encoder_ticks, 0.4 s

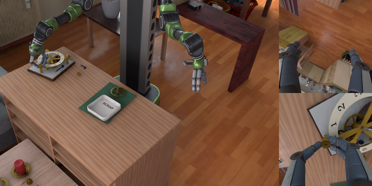R joints 5 17 73 -12 -52 -162, 636 -291 882, 0 0 -100, -94 34 0, 16, tips 0 -17 144, 12 16 146, -12 16 146. L joints 41 35 74 -29 -110 -44, 532 686 1057, 33 34 -88, -94 6 -33, 126, tips 0 75 145, 12 -74 147, -12 -74 147. Torso joints 747. Base. Camera 1766 919 2073, -68 -31 -67, -46 89 4
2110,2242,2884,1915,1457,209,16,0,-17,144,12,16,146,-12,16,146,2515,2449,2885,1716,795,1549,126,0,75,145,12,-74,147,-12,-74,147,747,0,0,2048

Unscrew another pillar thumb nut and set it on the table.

2056,2315,2778,1617,1216,832,25,0,-21,144,12,20,145,-12,20,146,2515,2449,2885,1716,795,1549,126,0,75,145,12,-74,147,-12,-74,147,746,0,0,2048
